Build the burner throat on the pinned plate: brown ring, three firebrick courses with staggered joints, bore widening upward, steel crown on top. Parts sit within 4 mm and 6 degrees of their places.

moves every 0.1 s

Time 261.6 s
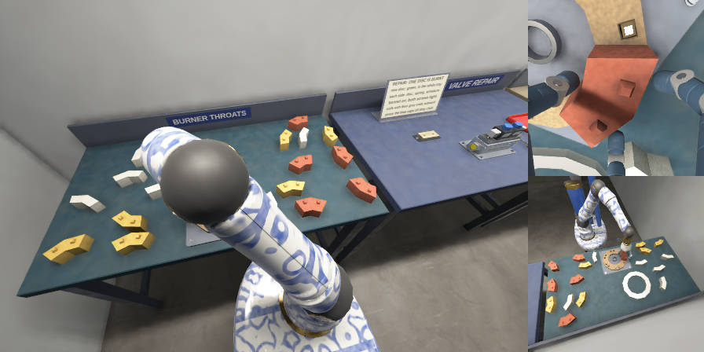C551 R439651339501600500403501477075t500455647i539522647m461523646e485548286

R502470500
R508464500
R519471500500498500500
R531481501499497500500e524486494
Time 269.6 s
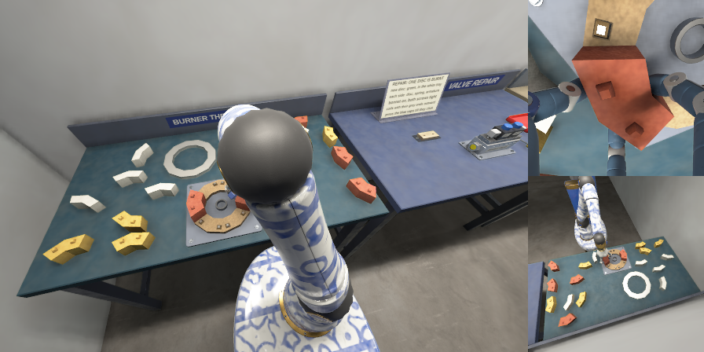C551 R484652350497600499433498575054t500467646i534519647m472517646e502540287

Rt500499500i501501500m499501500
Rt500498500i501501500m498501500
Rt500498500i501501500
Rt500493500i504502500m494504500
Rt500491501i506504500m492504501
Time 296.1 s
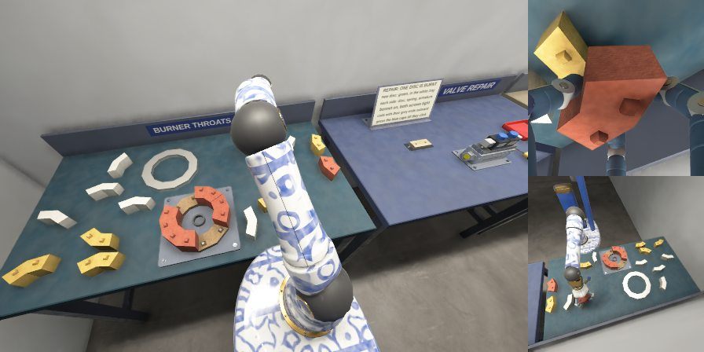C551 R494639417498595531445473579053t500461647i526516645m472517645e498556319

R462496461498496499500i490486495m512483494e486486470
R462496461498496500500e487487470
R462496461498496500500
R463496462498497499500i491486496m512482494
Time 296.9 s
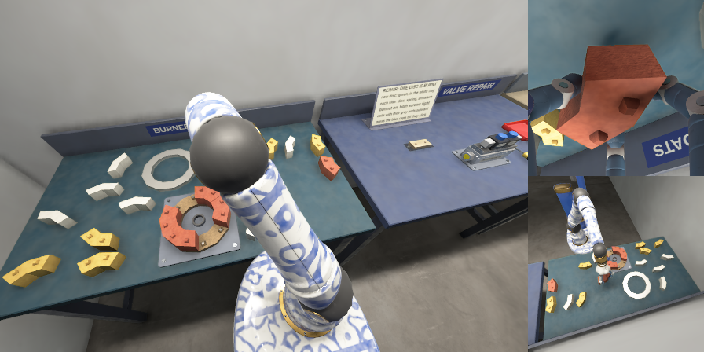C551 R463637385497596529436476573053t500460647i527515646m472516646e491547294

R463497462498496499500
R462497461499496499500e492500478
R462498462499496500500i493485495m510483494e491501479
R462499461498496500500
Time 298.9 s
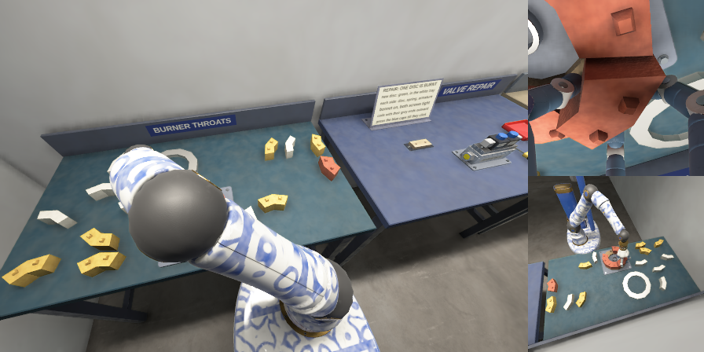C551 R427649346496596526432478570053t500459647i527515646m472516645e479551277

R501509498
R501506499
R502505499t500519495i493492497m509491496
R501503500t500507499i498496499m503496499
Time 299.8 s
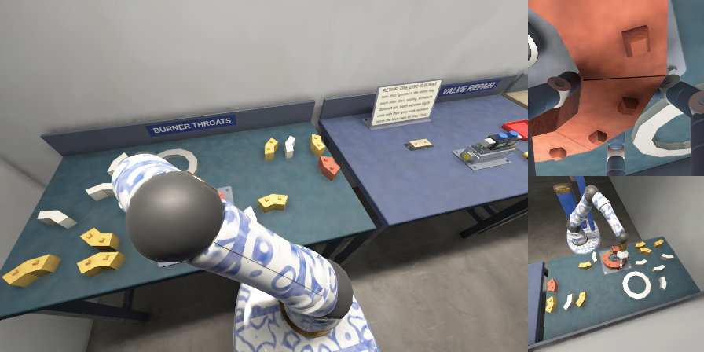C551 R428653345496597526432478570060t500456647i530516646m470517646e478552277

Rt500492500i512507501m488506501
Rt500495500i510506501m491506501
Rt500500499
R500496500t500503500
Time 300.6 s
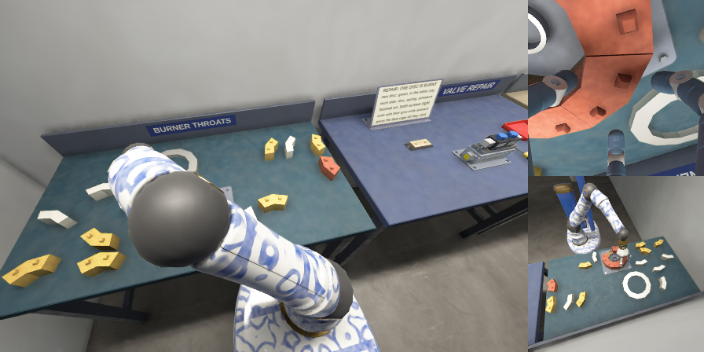C551 R428645345496596526432478570071t500454646i537521646m463522646e480550275

R500473500t500505499i494497499m506496499
R504478501500501500500t500500501i503502500m497501500
R511484503499502500500t500499500
R521490507498504500500
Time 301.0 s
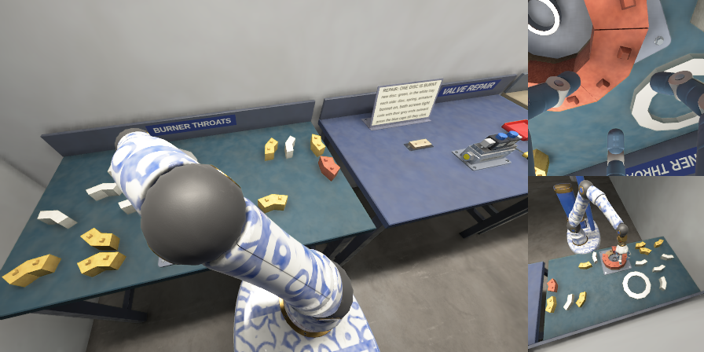C551 R431636346496597525433479571072t500455647i538522646m462522646e485547275

R534495511498507501500
R544499514497508502500
R550500515497509502500
R552502516497510501500
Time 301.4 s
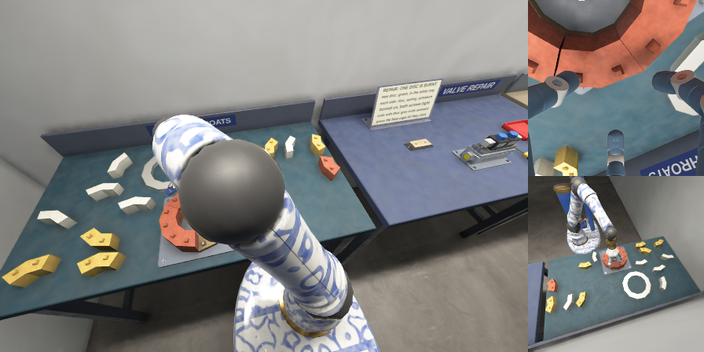C551 R450636352496597522443480580074t500455646i539522646m461522646e494541278

R553503515497510501500e518492507
R552504516496510501500e516494507
R553504516496510501500e515495509
R553504516497510501500
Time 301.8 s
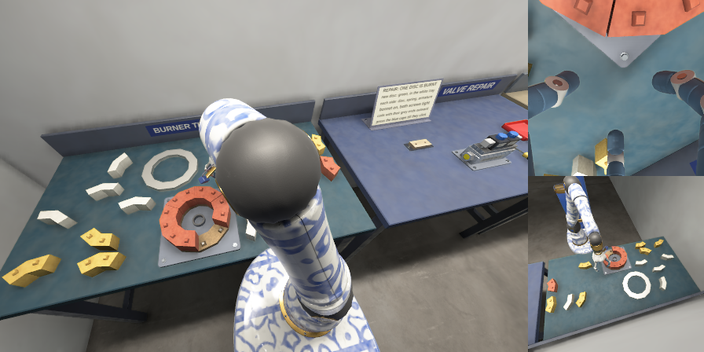C551 R473638359496598517456483588074t500455646i539522646m461522646e502538281

R552504516497510500500
R552505516497510500500
R551505516497510500500
R552504515497510500500
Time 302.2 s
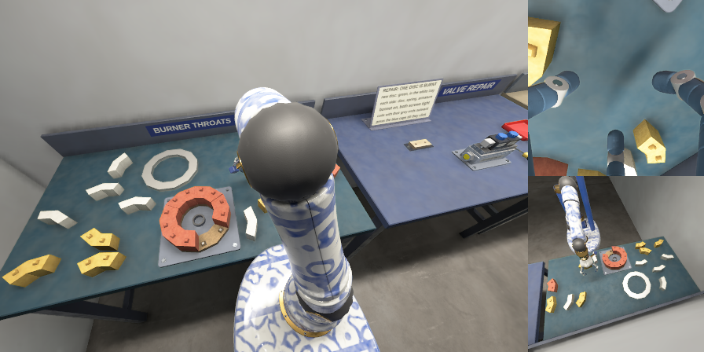C551 R495640366498599513470487595074t500455646i539522646m461522646e507538287

R552505516497510501500
R553505517497510500500e499506520
R552505516497510500500e498508522
R552505516498510500500e500509525
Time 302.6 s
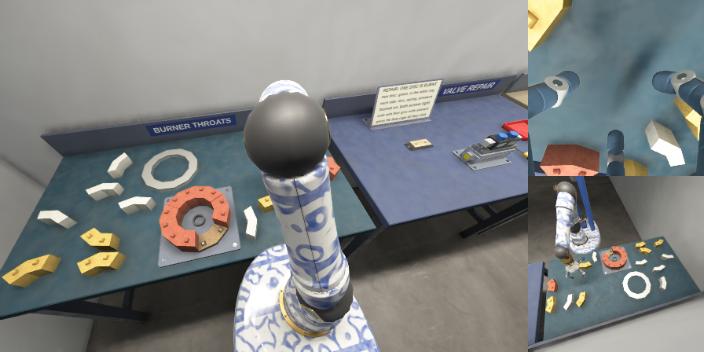C551 R518642373498600509485491598074t500455646i539522646m461522646e508540296

R553504516498510500500
R552504516497510499500
R553505516497511499500
R552505516498511500500
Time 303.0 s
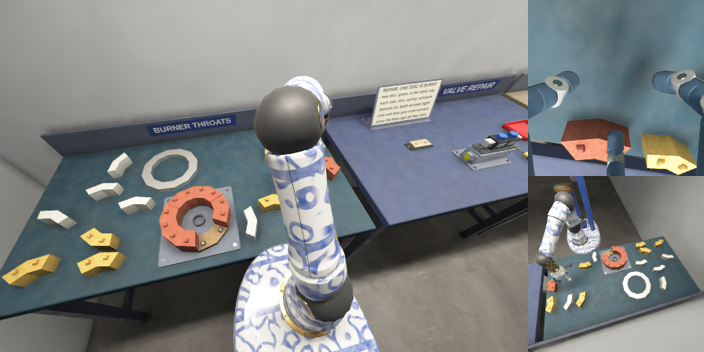C551 R541644380499600504501496600074t500455646i539522646m461522646e510545309

R553504516498510500500
R550504515497509499500e513519533
R546504514498509499500e513520531
R536504511499507499500
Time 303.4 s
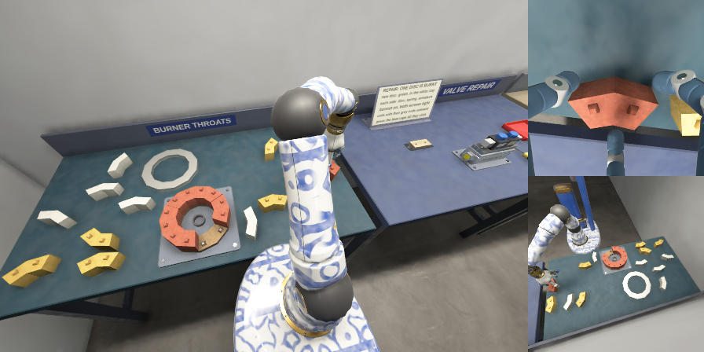C551 R562646386499600500514500599074t500455646i539523646m461522646e516553323

R524503507499504499500
R512502504500502499500
hold
hold
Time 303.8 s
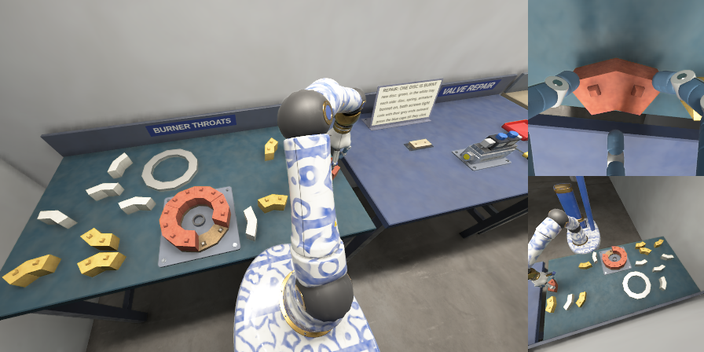C551 R566647388500600500517500599074t500455646i539522646m461522646e519556328

R500499499500500500500
hold
R500501500
R500504500
R500508500500501501500
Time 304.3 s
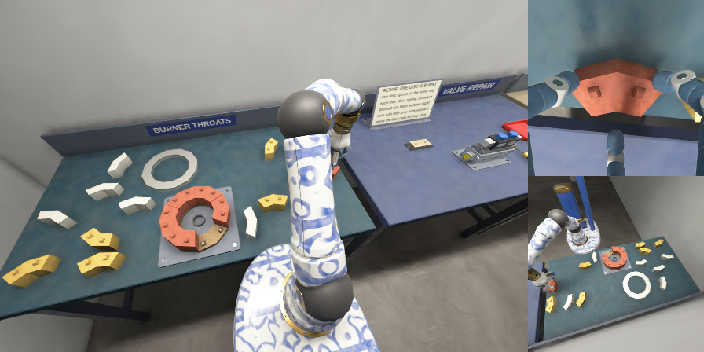C551 R567648388500600500517500599074t500455646i539522646m461522646e519556328

R500512500t500504500i495497500m506497500
R500515500500500500500t500503500i498499500m502499500
R499517500t500505500i496498500m504498500
R499516500t500505500i496498500m504498500
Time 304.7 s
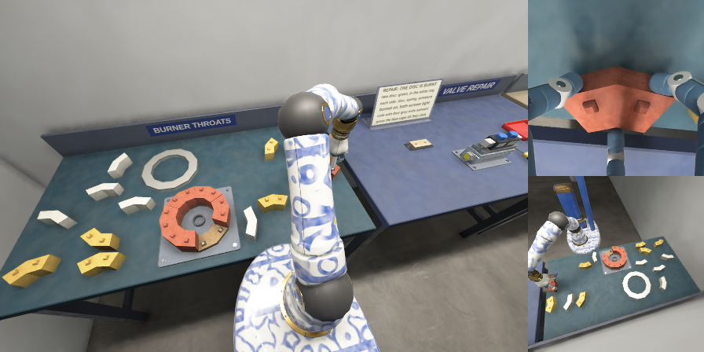C551 R566655388500600500518500598067t500459646i536521646m464520646e520558330

R500512500t500505500
R500507500t500505500i496498500m504498500
Rt500505500i496498500m504498500
Rt500499500i496498500m499500500
Rt500504499i495497499m506497499
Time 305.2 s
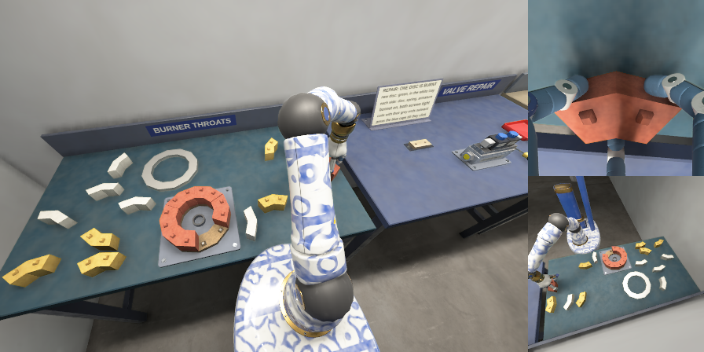C551 R566657388500600500518500598059t500463647i532519647m467519647e520560331

Rt500512497i486492496m515491496
R500499499t500519494i478488491m524486491
R499495499500499500500t500519494i477488491m524486490
R497490497500498500500i479490492m524485490
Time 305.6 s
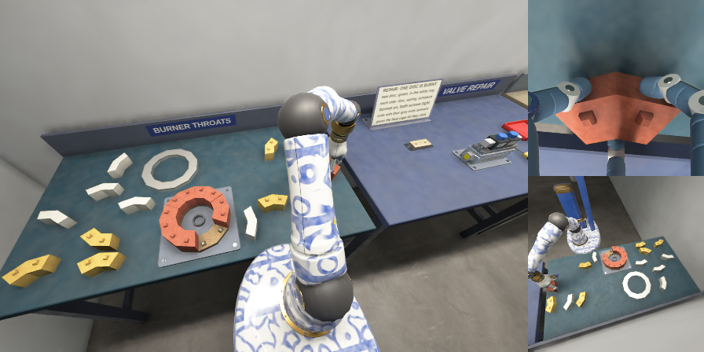C551 R566656387500600500517500599053t500467646i529515646m468519646e520559330

R490486492500494500500
R482485486500490500500i480492492
R473485480500486500500
R468487477500483501500e488479469
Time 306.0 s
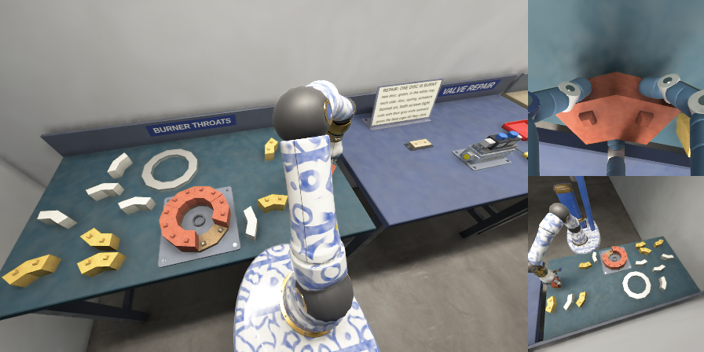C551 R557650381500600500500500600053t500467646i529515645m468519646e517552322

R466489475500481501500
R465490474500481500500
R465491474499481500500i479493492m523485490
R464491474499480500500
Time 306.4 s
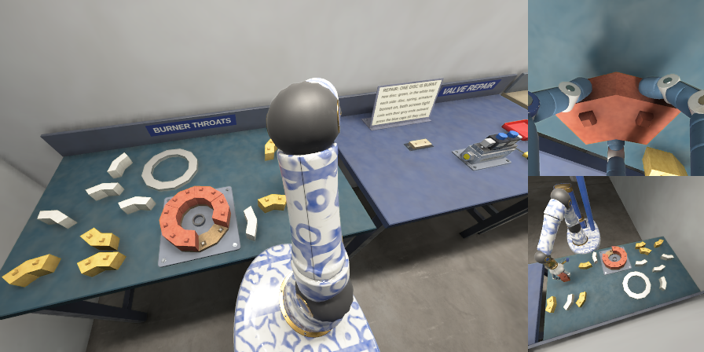C551 R542646370500600501471499596053t500467646i529516645m468519646e514543307

R465492474499480500500
R465492473500481501500
R465492474500481501500i479494492
R465492475500481500500
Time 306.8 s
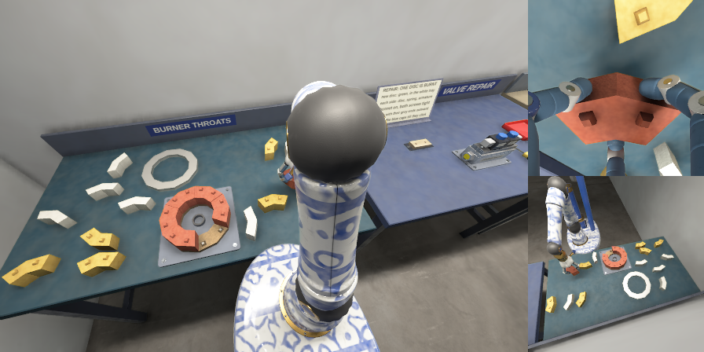C551 R527643358499600501444499583053t500467646i528516645m467518646e519536291

R465493474499481500500
R465493474499481501500
R465493474500480501500
R465492474500481500500
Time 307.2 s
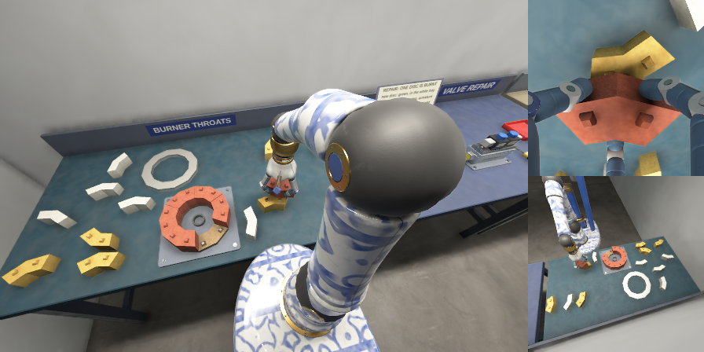C551 R511640347499600501423498563053t500467646i527517645m467518646e527533280

R465492474500481500500
R465493474500481500500
R465493474500481501500
R465493475500481501500
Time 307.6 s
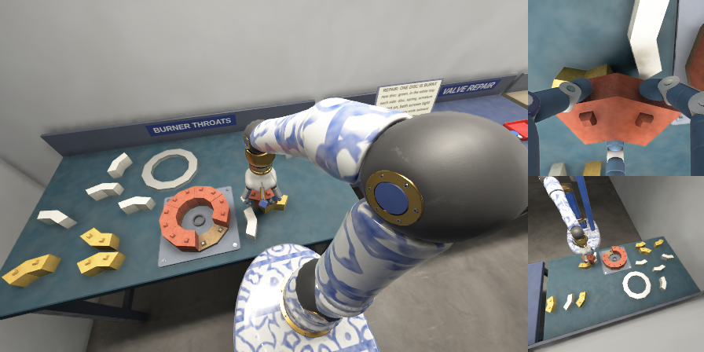C551 R496637336499600502408498539053t500467646i527517645m467518646e533532275

R465493474499480500500
R465494474499480500500t499515495i481494493
R465495475500481501500
R465495475500481501500
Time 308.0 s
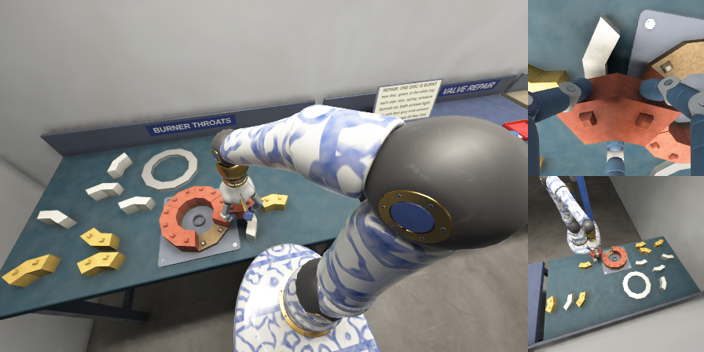C551 R481635324499600502401499510053t500467646i527517645m467518646e534532274

R464496474500481500500
R465498475500481500500
R468500476500482501500
R472503479500484501500
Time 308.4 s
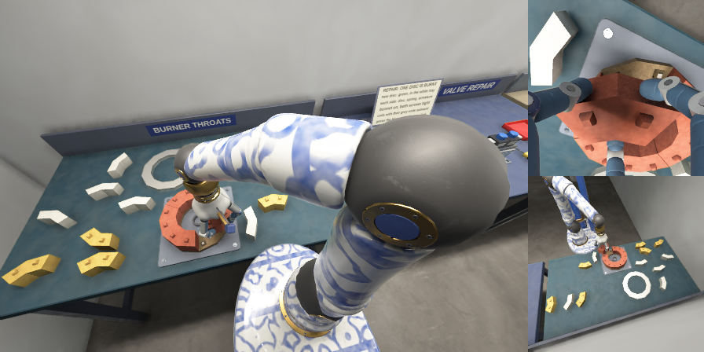C551 R468634314499600502401499486053t500467646i527517645m467518646e529532274

R480506485500489501500
R488507492500494500500
R495504497500497501500
R498501499500499501500t499515495i482494494m525486490
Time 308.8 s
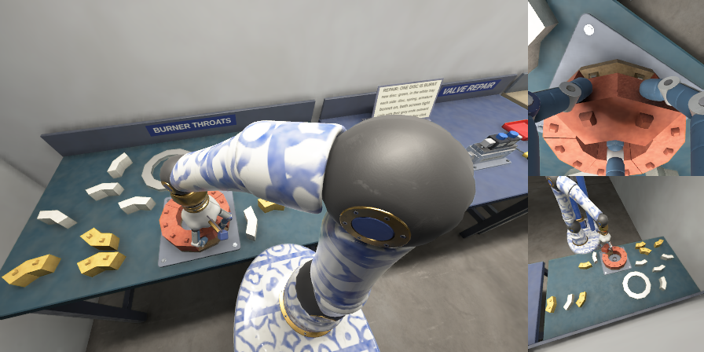C551 R462637310498600502403499474053t500467646i527517645m467518646e524533274

hold
hold
R500504500
R500510500500501499500
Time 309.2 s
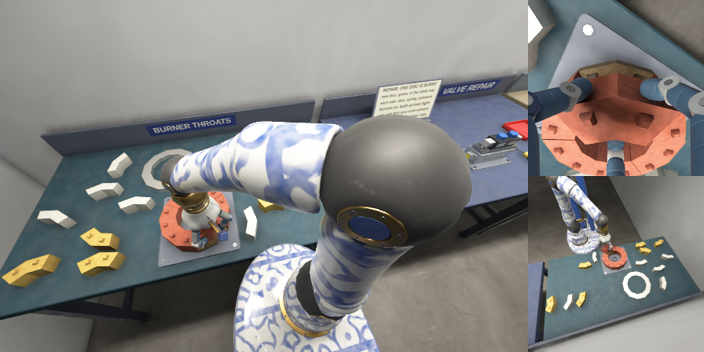C551 R462638310498600502403499474053t500467646i528517645m467519646e524533274

R498516501
R498519502
R498519503
R498518503
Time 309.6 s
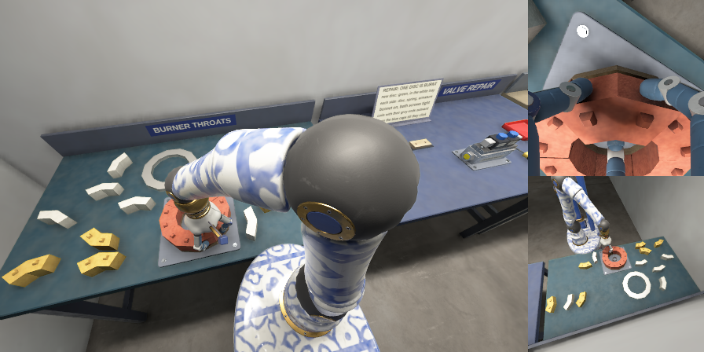C551 R461647311499600502403500475053t500467646i528517645m467519646e517534276

R498513502t499514495i483495494e486502500
R499509501
R499506500
R500505501t499511496i487496496m520489493
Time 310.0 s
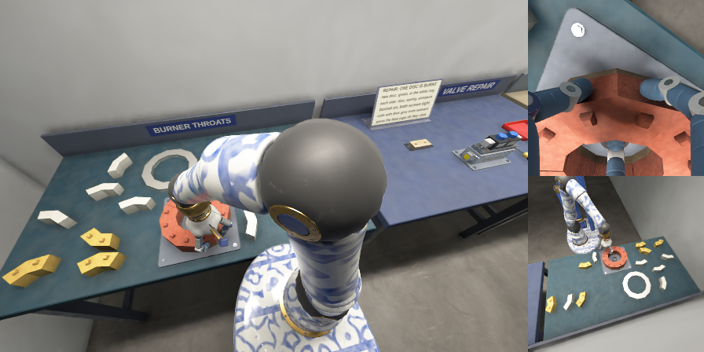C551 R460651311499600502403500475053t500467646i528517645m467519646e512535276

R500503501t500504499i495499499m507496498
R500501500t500499500i501500500m499500500
Rt500498500i501501500m499500500
R500501500t500498500i501501500m499500500
Rt500498500i502501500m499501500
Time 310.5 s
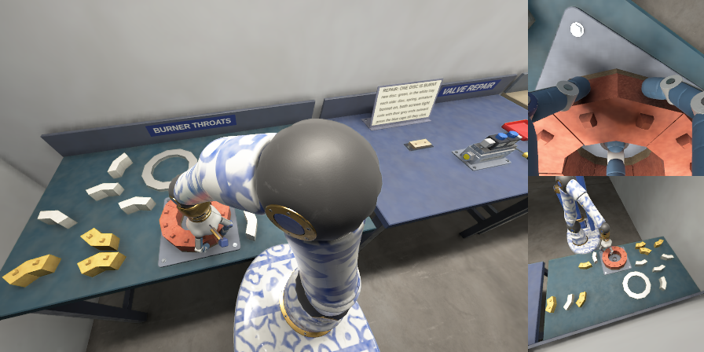C551 R460652311499600502403499475058t500465646i530518646m464520646e512535276

Rt500493500i506504500m496502500
Rt500490500i509505500m493504500
Rt500492501i507504501m495503500
Ri505502501m499501500
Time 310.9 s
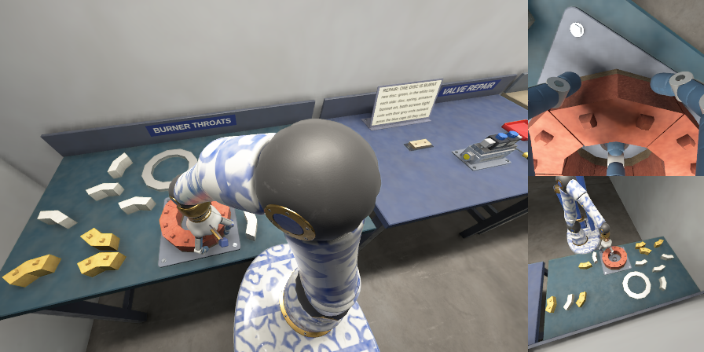C551 R460652311499600502403499475074t500456646i537523646m459523646e511535276

R500499500
R500495500
R500489500t500502500i499499500
R500477500t500505500i496497500m504498500
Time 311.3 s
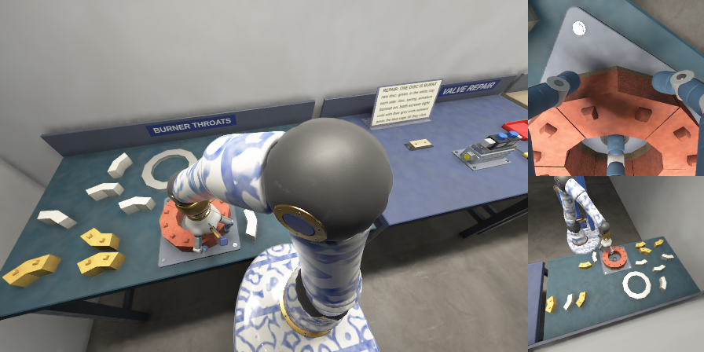C551 R460648311499600502403499475074t500456647i538522647m460523647e513534276

R500466500t500505500
R496467499i496498500m504497500
R489476498500498499500m502499500
R476487495500495499500t500507498i492495498m508495498
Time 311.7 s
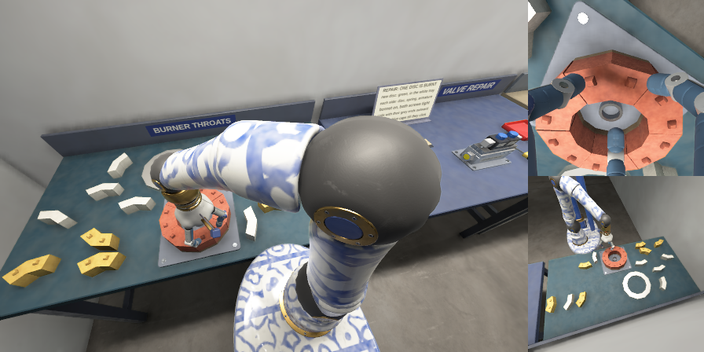C551 R457636311499600502404500473065t500460647i534520647m464521647e520533275

R464494493500493500500t500501500i499500500m502499500
R454499491500491500500t500499500
R450502490500490500500i503502501
R448505489500489500500
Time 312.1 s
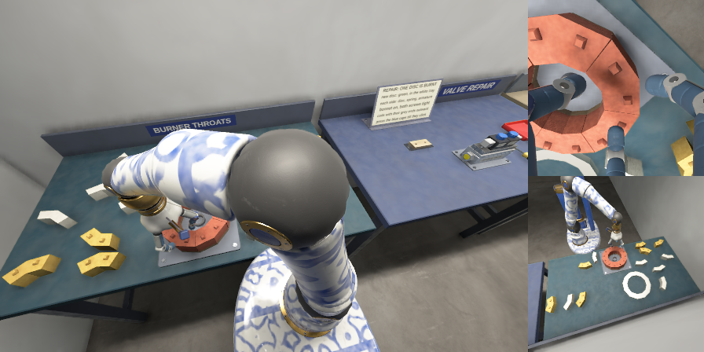C551 R437636307500600502408501460062t500461646i533520647m466519646e506536275

R447506490499489500500e457517499
R447508490499490501500i501500500
R448509489500490501500
R447509489500489501500
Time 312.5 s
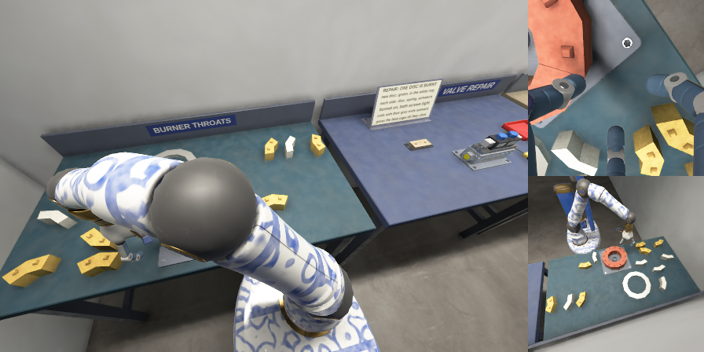C551 R414639302501600501416501446062t500461646i534520647m466519646e487545275

R447509490500489501500
R448509490500490501500
R448508490500490501500
R450508491500490501500
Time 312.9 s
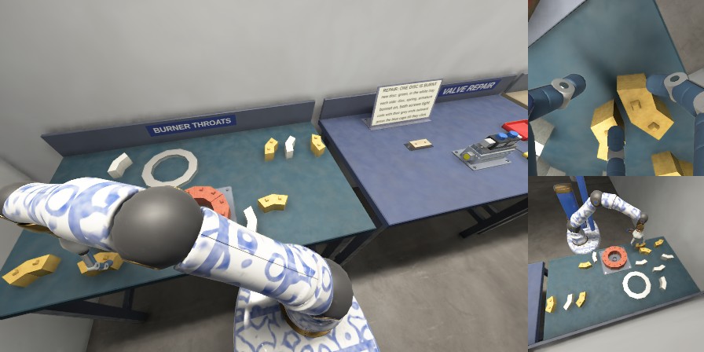C551 R395642298501600501424501435063t500461646i534520647m466519646e470559277

R454509492499491501500
R466508493499493501500
R478506496500495501500
R490503498
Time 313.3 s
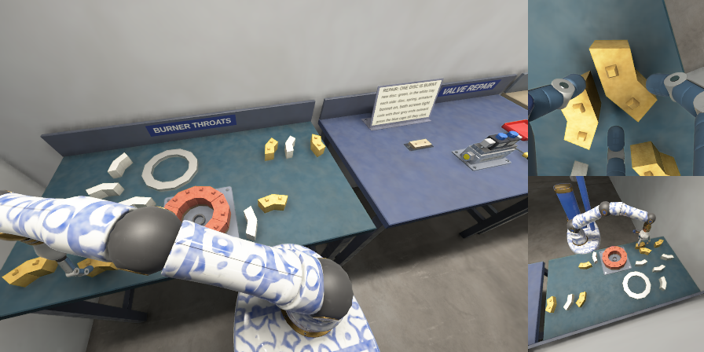C551 R379646295501600500431501427063t500461646i534520647m466519646e459574279

R496501500
R499500500500500501500
hold
hold
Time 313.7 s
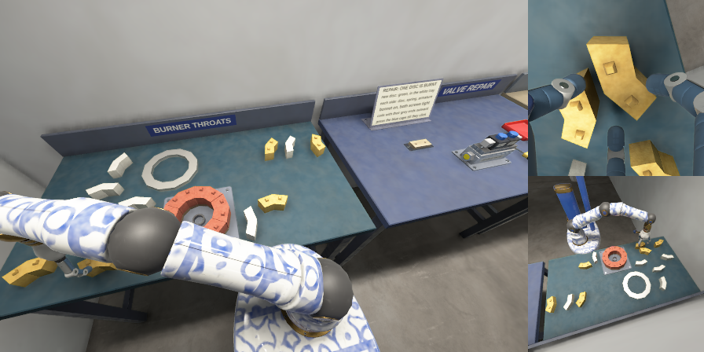C551 R379646294500600500431500427063t500461646i534520647m466519646e458575279

R500503501500500501500
R500508501t500501500i499499500m501499500
R500512501499500501500t500503499i496498499m504498499e499501497
R500516501t500501500i499499500m501500500
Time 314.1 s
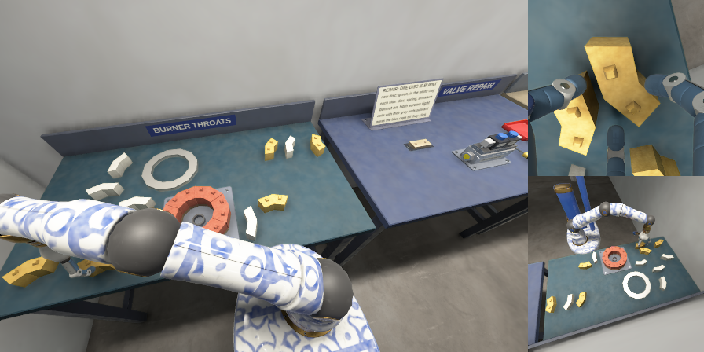C551 R379650295499600499431499427059t500462646i532519646m468518646e458575279

R500517500t500504500i496498500m504498500
R500517500t500504501i496498501
R500513500i496498500m504498500
R500508500t500505500i495497500m504498500
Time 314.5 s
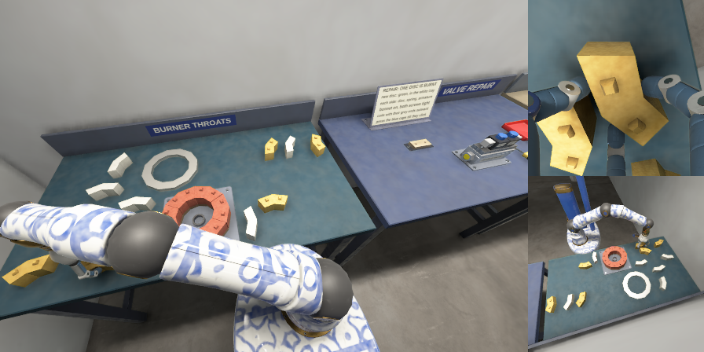C551 R378657295499600499431499427051t500466647i529517647m471517646e457577278

R500503500t500505500i499500500m504498501
R500501500t500505500m504498501
Rt500501500m504497500
Rt500505498i492495497m506496497
Rt500511496i483490494m513493494
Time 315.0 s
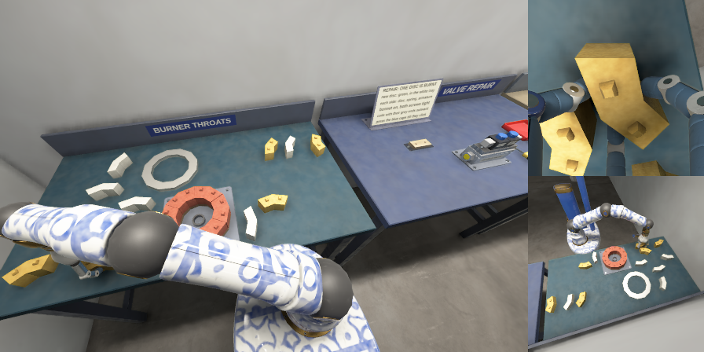C551 R378657295499600499431499427046t500470647i528516647m474514647e457577278

R500495499t500517494i477486490m520490491
R500488500t500516494m519491491
R502478501
R504468502500501500500m518493492
